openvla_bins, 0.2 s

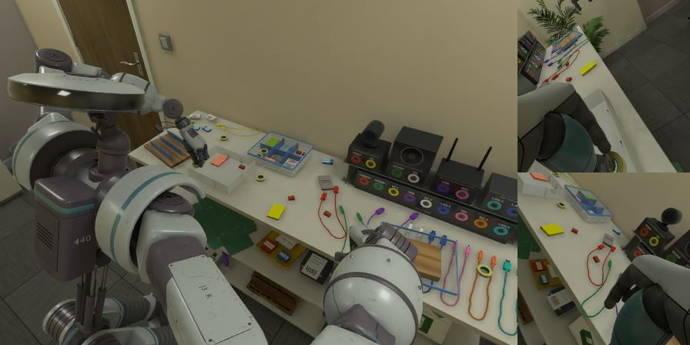R 274 251 886, 6 76 65, 9 -65 75, 46, tips 21 13 153, 21 103 154, 8 55 93. L -265 -45 1394, 5 76 65, -82 -34 46, 0, tips 22 -45 153, 25 -70 155, 8 -54 86. Base. Camera 943, -5 -76 -65

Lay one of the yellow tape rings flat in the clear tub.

128 128 128 128 128 128 98 128 128 128 128 128 128 128 128 128 129 132 132 128 128 128 0 128 128 128 128 128 128 128 128 128 128 128 128
